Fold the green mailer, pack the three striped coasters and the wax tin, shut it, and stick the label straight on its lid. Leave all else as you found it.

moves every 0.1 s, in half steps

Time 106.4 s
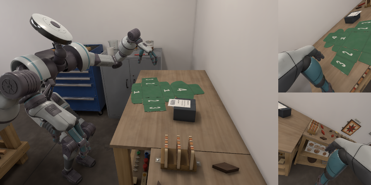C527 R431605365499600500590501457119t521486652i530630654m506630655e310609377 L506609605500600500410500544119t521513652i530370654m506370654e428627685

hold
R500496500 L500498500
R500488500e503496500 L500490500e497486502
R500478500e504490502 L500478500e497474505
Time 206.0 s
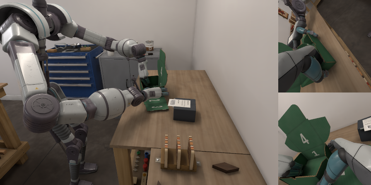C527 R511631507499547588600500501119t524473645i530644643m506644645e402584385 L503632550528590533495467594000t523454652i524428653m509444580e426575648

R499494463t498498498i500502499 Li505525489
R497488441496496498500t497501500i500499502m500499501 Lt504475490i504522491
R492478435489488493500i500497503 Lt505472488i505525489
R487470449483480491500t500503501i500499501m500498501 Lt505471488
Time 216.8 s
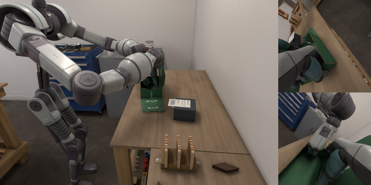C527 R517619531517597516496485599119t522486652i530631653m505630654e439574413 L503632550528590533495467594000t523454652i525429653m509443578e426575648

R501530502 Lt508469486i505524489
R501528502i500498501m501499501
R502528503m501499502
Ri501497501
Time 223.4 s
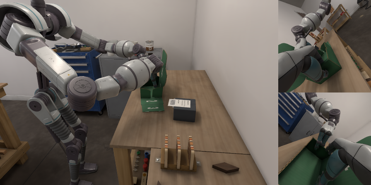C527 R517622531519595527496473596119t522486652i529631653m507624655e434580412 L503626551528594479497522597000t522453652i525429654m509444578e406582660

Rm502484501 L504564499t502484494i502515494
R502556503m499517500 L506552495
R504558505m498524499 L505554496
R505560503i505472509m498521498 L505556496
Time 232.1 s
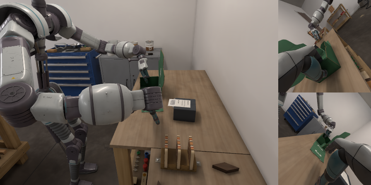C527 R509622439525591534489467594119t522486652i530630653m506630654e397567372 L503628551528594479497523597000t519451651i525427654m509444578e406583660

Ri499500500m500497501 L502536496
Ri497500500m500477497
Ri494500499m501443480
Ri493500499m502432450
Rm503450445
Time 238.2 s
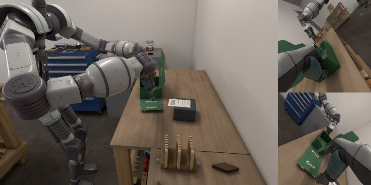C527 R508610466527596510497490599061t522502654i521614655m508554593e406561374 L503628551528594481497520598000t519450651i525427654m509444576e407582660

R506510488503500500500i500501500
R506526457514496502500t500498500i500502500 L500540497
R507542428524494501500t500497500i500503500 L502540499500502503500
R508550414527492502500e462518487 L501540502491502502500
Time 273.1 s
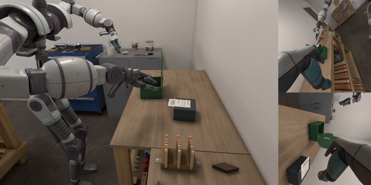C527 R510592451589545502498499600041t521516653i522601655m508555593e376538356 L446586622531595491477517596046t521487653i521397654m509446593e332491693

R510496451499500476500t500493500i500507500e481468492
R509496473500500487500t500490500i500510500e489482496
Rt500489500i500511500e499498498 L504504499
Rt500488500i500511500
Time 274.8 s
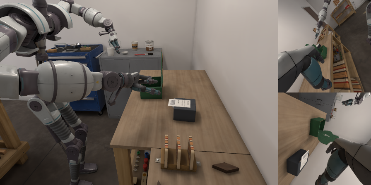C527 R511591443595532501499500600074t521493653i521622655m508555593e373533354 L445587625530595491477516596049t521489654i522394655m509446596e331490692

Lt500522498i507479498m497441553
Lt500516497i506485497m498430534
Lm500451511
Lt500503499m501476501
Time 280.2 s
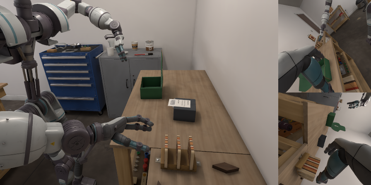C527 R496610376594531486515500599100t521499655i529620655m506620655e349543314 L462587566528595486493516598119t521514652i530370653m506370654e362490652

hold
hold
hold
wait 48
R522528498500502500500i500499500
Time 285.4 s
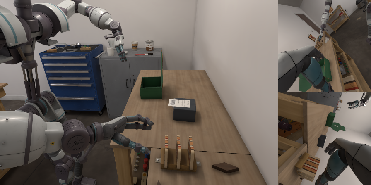C527 R496610376594531486515500599107t521494653i529622654m506622655e349543313 L462587566528595486493516598119t521514652i530370653m506370654e362490652

R543556496t500501500m500499500
R556564496t500503501i500498501
R559546494t500501500i500499500
R553530493t500501500i500498500
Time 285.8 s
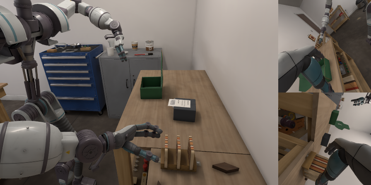C527 R506621375594531485516499599104t521496654i529620655m506621655e359551316 L462587566528595486493516598119t521514652i530370653m506370654e362490652

R546516494t500504500i500497500m500498500
R527504496t500508501i500495501m500497500
Rt500499500i500501500m500499500
Rt500497499i501503499m500501500
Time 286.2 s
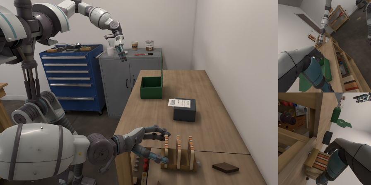C527 R513623374594531485516500599096t521500654i529616655m506619654e365552318 L462587566528595486493516598119t521514652i530370653m506370654e362490652

Rt500497499i501502499m500498500
Rt500503499i500496500m500494500
Rt500507500i500492500m500491500
Rt500510500i500489500m500489500
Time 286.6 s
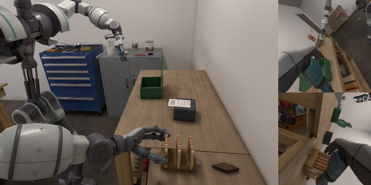C527 R512623374594531485516500599093t521500653i530615655m506614655e365552318 L462587566528595486493516598119t521514652i530370653m506370654e362490652

Rt500511500i500489500m500489500
Rt500499500i500499500m500501500
Rt500503501i500499501m500501500
Rt500508501i500497501m500500499
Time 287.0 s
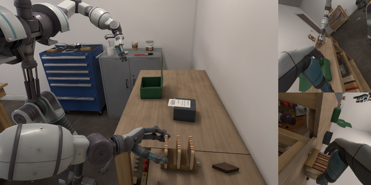C527 R512623374594531485516500599087t521502653i530610655m506610655e365552318 L462587566528595486493516598119t521514652i530370653m506370654e362490652

Rt500512501i500494501m500497500
Rt500510500i500494500m500496500
hold
hold
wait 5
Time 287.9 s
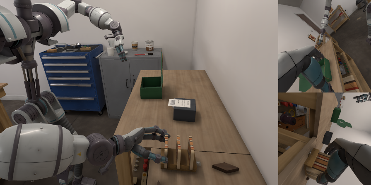C527 R512623374594531485516500599086t521504653i530610655m506611655e365552318 L462587566528595486493516598119t521514652i530370653m506370654e362490652

hold
R500472500
R500440500
R493416501
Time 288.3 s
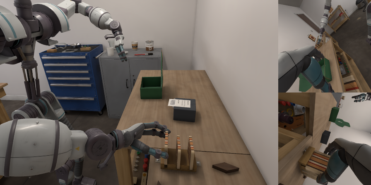C527 R513617374594531485516500599085t521504653i530610655m506611655e364550317 L462587566528595486493516598119t521514652i530370653m506370654e362490652

R484410505
R472404517500500503500
R468404533501498507500
R471430566502498516500e491480495
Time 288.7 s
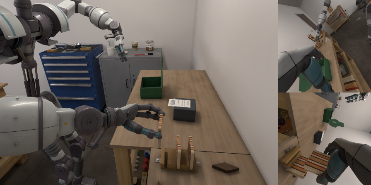C527 R507596379593534485516500599085t521504653i530610655m506611655e357540314 L462587566528595486493516598119t521514652i530370653m506370654e362490652

R479460596504498525500e517514505
R484488618504498530500
R491492617504498530500
R492498619505496532500
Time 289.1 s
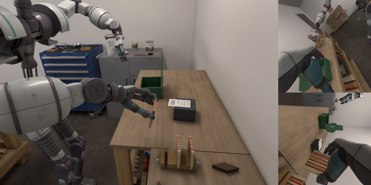C527 R504594399585551487515501599085t521504653i530610655m506611655e364546316 L462587566528595486493516598119t521514652i530370653m506370654e362490652

R491496617505496532500
R489498618505496532500
R491498617505498532500
R492498619505498532500
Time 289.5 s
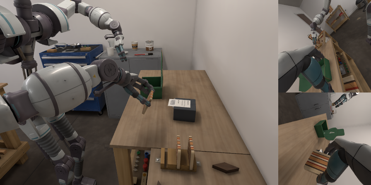C527 R501594427570571491512501599085t521504653i530610655m506611655e382553323 L462587566528595487493516598119t521514652i530370653m506370654e362490652

R492498619502498532500e604524553
R491500617503496533500e606518559
R492500616505496532500e604516566
R492502616505498532500
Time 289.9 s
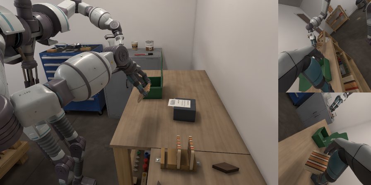C527 R498595451552585494510501599085t521504653i530610655m506611655e404558335 L462587566528595487493516598119t521514652i530370653m506370654e362490652

R494498617504498530500
R494500617504498530500
R495502619504498530500
R501506617505498529500
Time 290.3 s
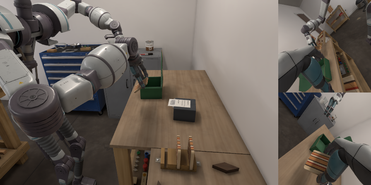C527 R496595476532595496509501600085t521504653i530610655m506611655e424562353 L462587566528595487493516598119t521514652i530370653m506370654e362490652

R508510616506498526500e577508597
R517516614503498523500
R526516613502498519500
R533522612502500516500
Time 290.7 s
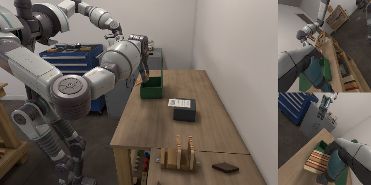C527 R500599500516599498507500600085t521504653i530610655m506611655e439563374 L462587566528595487493516598119t521514652i530370653m506370654e362490652

R539528610503500513500
R542534604503500513500
R540544596502500512500
R535570569501500507500e515522577
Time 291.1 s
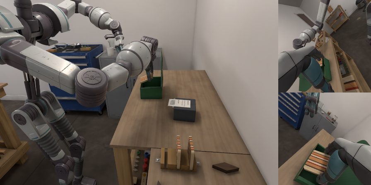C527 R508607521505600499507501600085t521504653i530610655m506611655e449566397 L462587567528595487493516598119t521514652i530370653m506370654e362490652

R527596540e499534550
R520614512502502499500e484546528
R516608500e478548517
R509572495e485532507
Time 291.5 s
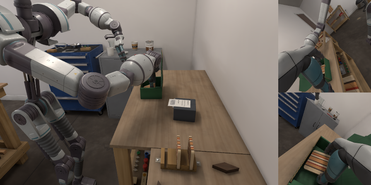C527 R511626525504600499508500600085t521504653i530610655m506611655e447574406 L462587566528595486493516598119t521514652i530370653m506370654e362490652

R502530496
hold
hold
Rt501509501i499494500
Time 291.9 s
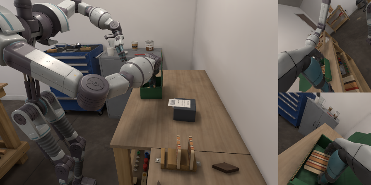C527 R512630524505600500508500600085t521504653i530610655m506611655e446576406 L462587566528595486493516598119t521514652i530370653m506370654e362490652

hold
R502502499
R503506500
R501510502
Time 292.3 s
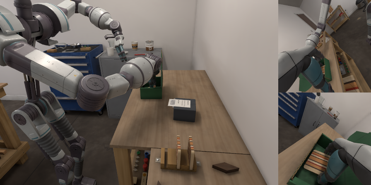C527 R512631524505600500508500600085t522504654i529610655m506610655e446576406 L462587566528595486493516598119t521514652i530370653m506370654e362490652

R498512501
R500512500
R500514500
R500514500
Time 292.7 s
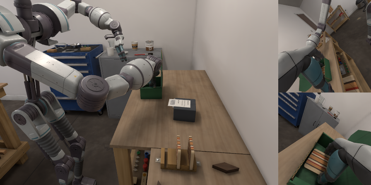C527 R512634524505600500508500600085t522504654i529610655m506610655e446577407 L462587566528595486493516598119t521514652i530370653m506370654e362490652

R500514500
R500512500
R500510500
R500500500
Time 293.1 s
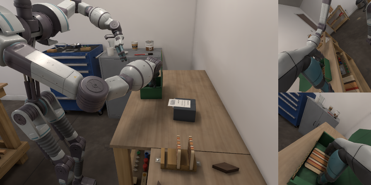C527 R512635524505600500508500600085t522504654i529610655m506610655e445578407 L462587566528595486493516598119t521514652i530370653m506370654e362490652

hold
hold
hold
hold
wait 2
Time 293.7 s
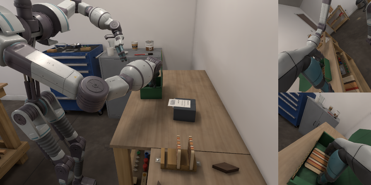C527 R512635524505600500508500600085t522504654i529610655m506610655e445578407 L462587566528595486493516598119t521514652i530370653m506370654e362490652

hold
Rt499509500
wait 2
Ri501495500m500498500
Rt500504500i500498500m500499500
Rt501500500i499500500m500500499
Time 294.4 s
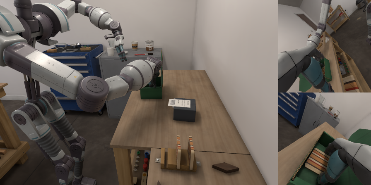C527 R512635524505600500508500600086t521504653i530610654m506611655e445578407 L462587566528595486493516598119t521514652i530370653m506370654e362490652

Rt500499500i500501500m500501500
Rt500499500i500501500
Rt500499500i500501500m500501500
Rt500498500i500502500m500502500
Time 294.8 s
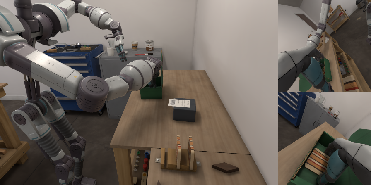C527 R512635524505600500508500600089t521502653i529611654m506612655e445578407 L462587566528595486493516598119t521514652i530370653m506370654e362490652

Rt500496500i500505500m500504500
Rt500497500i500504500m500504500
Rt500499500i500504500m500504500
R498498501
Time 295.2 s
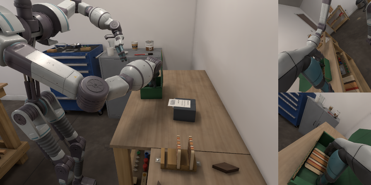C527 R512635524506600500508500600096t521498653i529616655m506615655e445578407 L462587566528595486493516598119t521514652i530370653m506370654e362490652

R498466501
R497422500i501500500
R491394489
R477396477500500497500
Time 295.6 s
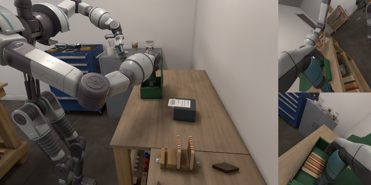C527 R511622524506600500508500600097t521499653i530617655m506617655e447573404 L462586567528595486493516598119t521514652i530370653m506370654e361490652

R465414453499500493500e498466433
R460432430498500488500i500501500e485470410
R467456407498500481500t500499500
R477476393498500478500
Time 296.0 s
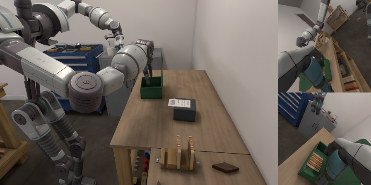C527 R504607511515599499508500600098t521499653i530617655m506617655e444567387 L462587567528595486493516598119t521514652i530370653m506370654e362490652

R489490386497502477500i500501500m500501500
R496496386496502475500
R500498388496502475500t500499500
R500498388496502475500e433488403
